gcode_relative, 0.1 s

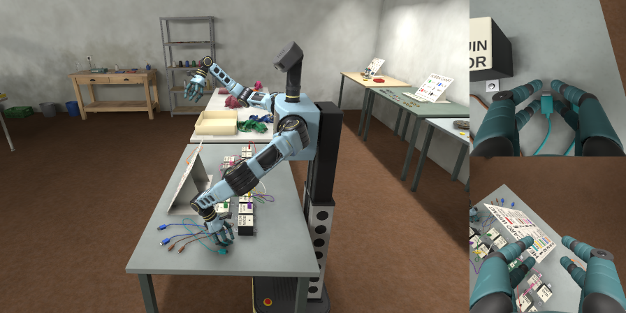R 571 -363 503, 40 40 -82, 71 -71 0, 40, tips 19 -28 131, 19 28 131, -19 28 131, -19 -28 131. L 338 269 25, -49 7 -87, 14 99 0, 11, tips 19 12 131, 19 -16 131, -19 -19 132, -19 16 131. Base. Camera 251 1238 888, 4 -90 -43, -100 -4 -2

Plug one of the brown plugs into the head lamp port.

T1 G91 G1 X0.0 Y0.0 Z0.0 A0.0 B0.0 C0.0 S40.3
T2 G91 G1 X0.0 Y0.0 Z0.0 A0.0 B0.0 C0.0 S3.6
T2 M100 (thumb) 0.0 -1.6 0.0
T2 M100 (index) 0.0 1.1 0.0
T2 M100 (middle) 0.0 -4.0 -0.8
T2 M100 (ring) 0.0 4.4 0.2
